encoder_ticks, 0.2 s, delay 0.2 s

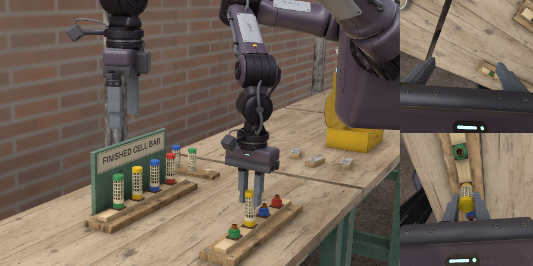R joints 101 -1 -114 110 -63 2 136, 315 52 96, 0 1 -100, 89 -45 -1, 24. L joints 135 36 -134 86 -79 36 130, 539 281 322, 0 0 -100, 0 -100 0, 110. Torso joints 779. Base. Camera 269 1312 549, 12 -96 -24, -99 -13 2
3193,2039,749,3295,1328,2071,3591,24,3583,2452,523,3026,1153,2456,3528,110,779,0,0,2048

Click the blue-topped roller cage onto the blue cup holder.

3197,2039,754,3296,1324,2076,3593,42,3582,2452,522,3025,1154,2455,3527,110,779,0,0,2048
